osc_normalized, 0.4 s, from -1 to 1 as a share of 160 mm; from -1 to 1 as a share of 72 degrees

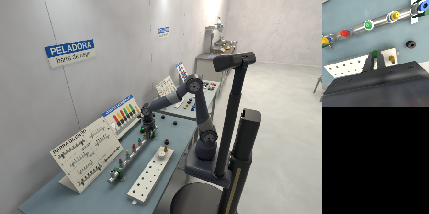R 439 137 159, 0 1 -100, 0 -100 -1, 12. Base. Camera -69 985 925, 38 -80 -47, -90 -43 -1

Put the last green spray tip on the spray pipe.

[0.275, -0.547, 0.051, 0.000, 0.000, 0.000, 0.86, 0.000, 0.000, 0.000]
